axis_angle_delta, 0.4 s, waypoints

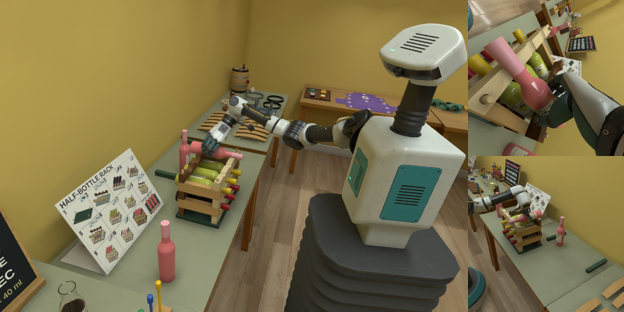R 512 -545 238, 45 -10 -89, 22 98 0, 63, tips 16 8 125, 21 85 125, 4 86 126, -12 84 121, -27 82 109. Base. Camera 372 686 902, 3 -88 -48, -99 -7 7

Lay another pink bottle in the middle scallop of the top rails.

position: 0.0 0.0 1.3; rotation: 0.13 0.98 -0.13 0.4; gripper: 6.8; thumb: -0.1 -0.2 0.0; index: 0.0 0.2 0.0; middle: 0.0 0.2 0.0; ring: 0.0 0.5 0.0; little: 0.0 0.8 0.0
base: 0.0 0.0 0.0
